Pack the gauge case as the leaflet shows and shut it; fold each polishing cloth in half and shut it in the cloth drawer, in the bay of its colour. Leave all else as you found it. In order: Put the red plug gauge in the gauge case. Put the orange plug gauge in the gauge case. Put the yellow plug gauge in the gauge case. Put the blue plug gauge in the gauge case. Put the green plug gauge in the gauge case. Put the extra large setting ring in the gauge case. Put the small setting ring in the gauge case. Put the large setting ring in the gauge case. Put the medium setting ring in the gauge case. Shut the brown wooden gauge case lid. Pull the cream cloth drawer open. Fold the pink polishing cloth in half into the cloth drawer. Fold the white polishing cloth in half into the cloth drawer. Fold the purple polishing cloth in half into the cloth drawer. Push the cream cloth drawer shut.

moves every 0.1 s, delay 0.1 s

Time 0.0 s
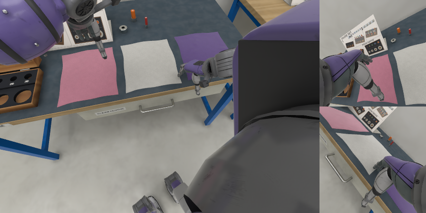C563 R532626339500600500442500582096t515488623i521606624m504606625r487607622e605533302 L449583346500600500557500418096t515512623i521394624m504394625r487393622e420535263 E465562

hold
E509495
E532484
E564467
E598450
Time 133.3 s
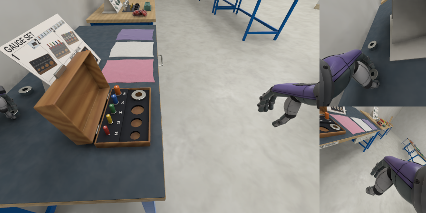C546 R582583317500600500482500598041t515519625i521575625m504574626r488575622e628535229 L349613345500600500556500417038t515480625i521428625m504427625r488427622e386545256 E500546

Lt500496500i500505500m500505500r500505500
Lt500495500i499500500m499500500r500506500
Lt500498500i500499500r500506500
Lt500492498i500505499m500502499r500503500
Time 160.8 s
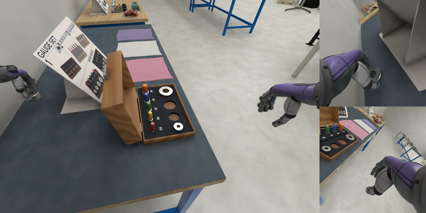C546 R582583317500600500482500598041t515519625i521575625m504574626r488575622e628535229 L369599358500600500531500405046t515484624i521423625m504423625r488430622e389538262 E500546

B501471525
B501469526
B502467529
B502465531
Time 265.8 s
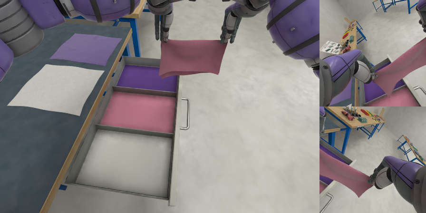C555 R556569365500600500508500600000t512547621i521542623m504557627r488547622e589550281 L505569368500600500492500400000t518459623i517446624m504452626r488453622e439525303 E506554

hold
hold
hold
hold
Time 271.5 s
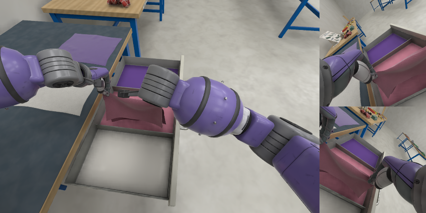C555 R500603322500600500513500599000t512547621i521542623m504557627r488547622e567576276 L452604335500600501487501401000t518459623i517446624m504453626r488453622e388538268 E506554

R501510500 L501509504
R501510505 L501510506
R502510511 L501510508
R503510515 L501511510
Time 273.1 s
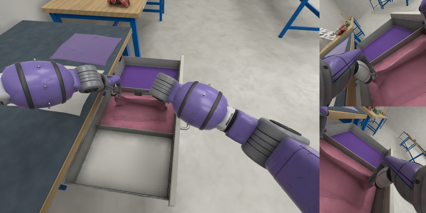C555 R504628344500600500513500599000t512547621i521542623m504557627r488547622e563578276 L454628352500600500487500401000t518459623i517446624m504453626r488453622e400549280 E506554

R501514511 L501515510
R501512509 L501513509
R501511508 L501512507
R501510507 L501510507
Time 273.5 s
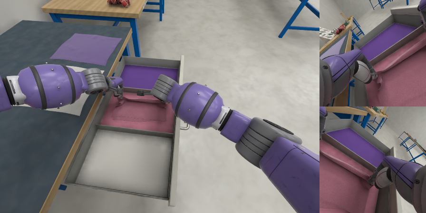C555 R505634349500600499513500599000t512547621i521542623m504557627r488547622e559578276 L454634356500600500487500401000t518459623i517446624m504453626r488453622e404553282 E506554

R502510506 L501510506
R501509505 L501509505
R501507504 L500508504
R501504502 L500504503
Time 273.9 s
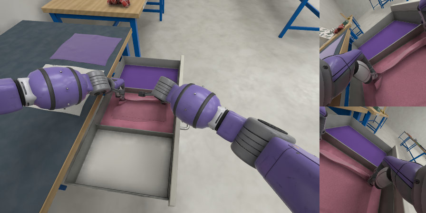C555 R505638352500600500513500599000t512547621i521542623m504557627r488547622e557579276 L455638359500600500487500401000t518459623i517446624m504453626r488453622e408555284 E506554

hold
L500500500
R500500500
Rm500488494 L500500500500499500500t500475488
Rt505512494i499497498m500493496r499505500 L500500500t499484493i503510496m500502497r499495501
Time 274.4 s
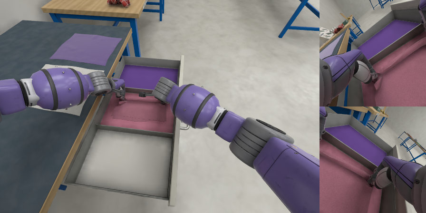C555 R505639353500600500513500599000t512547621i521542623m504557627r488547622e556579276 L455640359500600500487500401000t518459623i517446624m504453626r488453622e408556284 E506554

Rt504494501i500512503m500503498r500510500 Lt497501499i504497500m500490499r499487501
R500500501501499501500t503481503i501519502m501509498r499522502 Lt496513502i502489501m500484500r500483500
Rt504477504i502522503m500509499r500516501 Lt495516502i502487501m500486500r501488499
R500500500i501519503r500510499 Lt498514502m500488500r501491499
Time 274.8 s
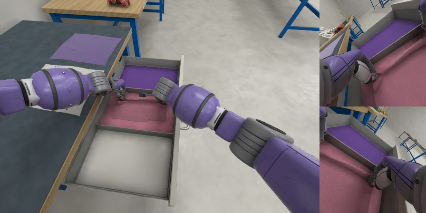C555 R505639353500600500513500599000t511545621i521547623m504561625r487558622e557579276 L455640359500600500488500401003t517461623i520442625m504444625r487441622e409556284 E506554

Rt501493501i499509501 Lt500506500i501496500r500495500
R500499500 L500499500
R500498500 L500498500
R500497501 L500497501
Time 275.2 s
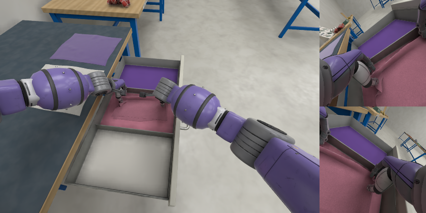C555 R505639353499600501512499599027t515526625i521566626m504568625r487568621e557579276 L455640359500600500488500401026t515474624i521433625m504433625r488433622e408556284 E506554

R499496501m500499500e501495503 L501496501
R499494500i500501500 L500494500
R500492500m501499500 L500492500
R501489500 L500489500
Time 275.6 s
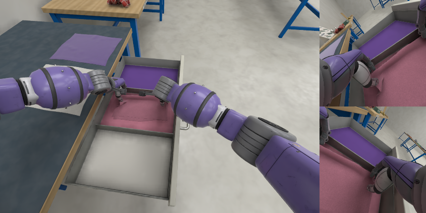C555 R505638353499600501512499599026t515526625i521567626m504568625r487568621e557578277 L455638360500600501488501401026t515474624i521433625m504432625r488432622e408555284 E506554

R501486500i500501499 L500486499
R501485500 L499485499
R500484500 L499484500e495488501
R500482500 L500482500
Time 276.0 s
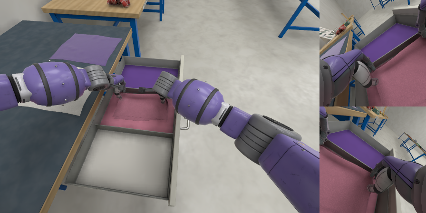C555 R505632353499600501512499599027t515526625i521567625m504567625r487568621e559576278 L455632359500600501488501401026t515474624i521433625m504432625r488432622e406553283 E506554

R500481500i500501501 L500481500
R500478499 L500478499
R500477497m499499500 L501476498
R499475497 L501474498
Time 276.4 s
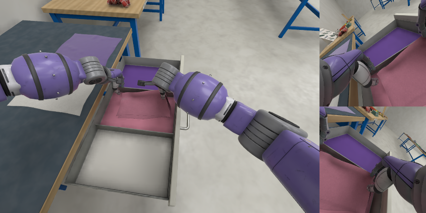C555 R505624353499600501512499599027t515526625i521568625m504568625r487568621e561574279 L455624359500600501488501401026t515474624i521433625m504432625r488432622e403548283 E506554

R499473498e504489507 L502473497
R499471497 L501472497
R499470496i500499500 L501470497
R498468496m501500500 L501467496e494483498
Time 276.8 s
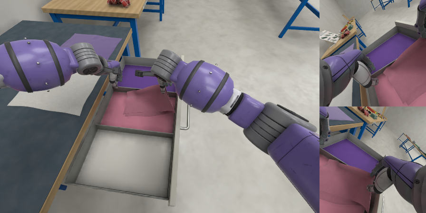C555 R505612352499600501512499599027t515526625i521568626m503567625r487568621e563570281 L455612358500600501488501401026t515474624i521433625m504432625r488432622e400543282 E506554

R498468496 L501468496
R498479497 L501480497
R499493499m500501500 L500493499499500500500
hold
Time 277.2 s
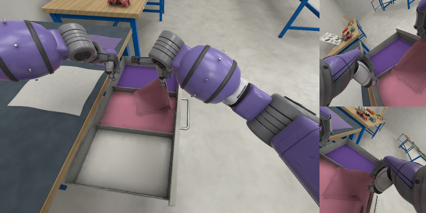C555 R504600350499600501512499599026t515526625i521567626m504567625r487568621e564567284 L456600357500600501488501401026t515474624i521433625m504432625r488432622e398537281 E506554

hold
hold
hold
hold
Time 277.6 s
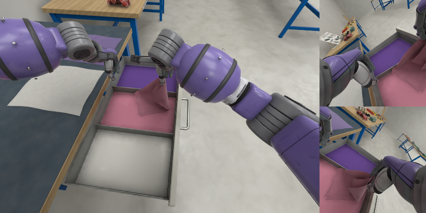C555 R504600350499600501512499599027t515526625i521567626m504567625r487568621e564567284 L456600356500600500488500401026t515474624i521433625m504432625r488432622e398537281 E506554

hold
hold
hold
hold
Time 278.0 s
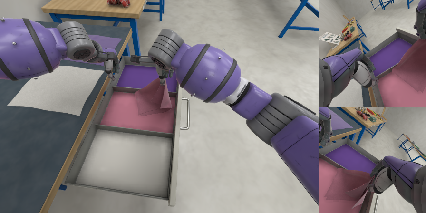C555 R504600350499600501512499599027t515526625i521567626m504567625r487568621e564567284 L456600356500600500488500401026t515474624i521433625m504432625r488432622e398537281 E506554

hold
hold
Ri500500499
hold
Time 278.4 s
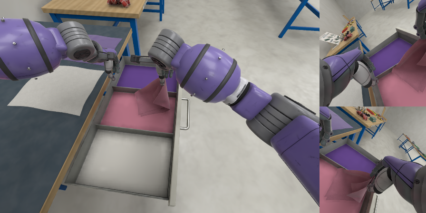C555 R504600350499600501512499599027t515526625i521567626m504567625r487568621e564567284 L456600356500600500488500401026t515474624i521433625m504432625r488432622e398537281 E506554

hold
Rm499500499
hold
hold
